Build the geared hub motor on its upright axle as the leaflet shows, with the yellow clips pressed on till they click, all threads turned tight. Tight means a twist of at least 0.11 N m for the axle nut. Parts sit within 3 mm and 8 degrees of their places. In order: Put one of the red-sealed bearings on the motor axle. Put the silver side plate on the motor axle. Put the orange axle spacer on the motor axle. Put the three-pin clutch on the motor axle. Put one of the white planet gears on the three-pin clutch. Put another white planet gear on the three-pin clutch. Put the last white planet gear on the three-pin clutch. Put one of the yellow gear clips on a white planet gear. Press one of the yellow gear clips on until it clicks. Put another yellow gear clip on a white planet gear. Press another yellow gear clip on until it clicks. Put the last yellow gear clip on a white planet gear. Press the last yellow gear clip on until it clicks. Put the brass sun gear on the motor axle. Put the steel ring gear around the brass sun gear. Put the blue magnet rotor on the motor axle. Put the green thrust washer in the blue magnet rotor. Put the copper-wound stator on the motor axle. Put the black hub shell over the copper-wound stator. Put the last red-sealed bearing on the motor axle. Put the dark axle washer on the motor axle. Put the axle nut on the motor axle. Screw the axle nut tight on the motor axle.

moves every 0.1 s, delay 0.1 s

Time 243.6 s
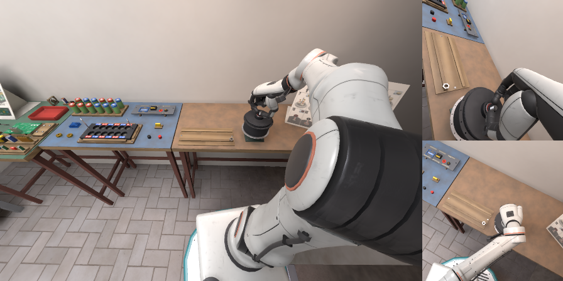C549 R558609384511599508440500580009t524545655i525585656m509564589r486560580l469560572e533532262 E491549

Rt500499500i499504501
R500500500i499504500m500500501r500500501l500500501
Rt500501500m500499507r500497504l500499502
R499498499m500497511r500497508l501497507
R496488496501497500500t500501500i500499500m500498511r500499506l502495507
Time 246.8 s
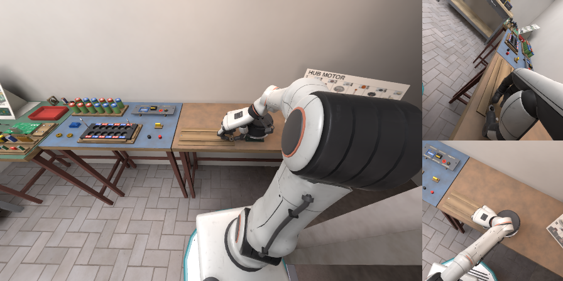C549 R525641372501599514400500507009t524545655i525588657m509562605r486557594l470555585e536533275 E491549

Rt500503500i500494500
Ri500494500
Rt500499499i500498499
Rt501503497i501495496m500500498r500500498l500501498
Rt501507496i502493495m500499495r500500496l501500496
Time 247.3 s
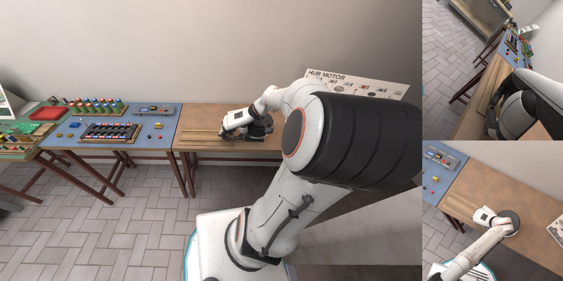C549 R525641372501599514400500507003t524548655i525582658m509562605r486557594l470555585e536533275 E491549

Rt501509496i502492496r500500496l501501496
Rt501511496i501492496m500500495r500500496l501501496
Rm500500495r500500496l501501496
Ri501491496m500500496r500501496
Rm500500496r500501496l500501497
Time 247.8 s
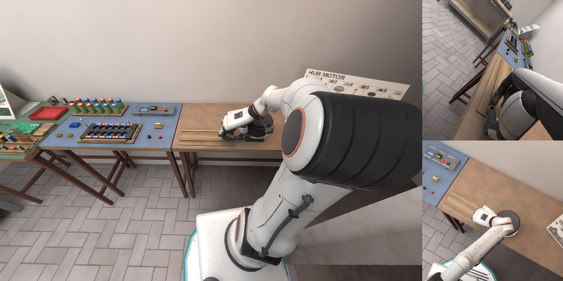C549 R525641372501599514400500507003t524548655i526582657m509561598r486557587l470557579e536533275 E491549

R500497500m500500496r500501496l500501497
R499492499m500500496r500501496l500501497
R493482497m500501497r499501497l500501497
R485470495
R488459497m500502498r499502498l500501498
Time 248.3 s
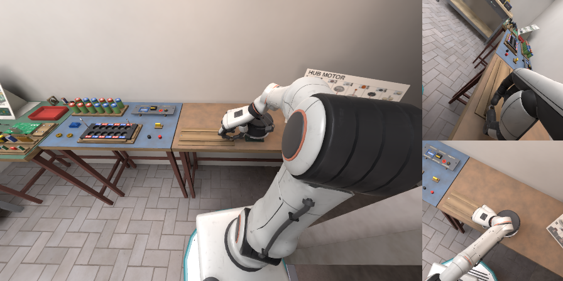C549 R524637372501599514400500507003t525548655i526582657m509562591r486559581l469558574e536533273 E491549

R501452501500501500500
R517453506
R530457510499501501500
R534465512499501500500
R530473510499501500500
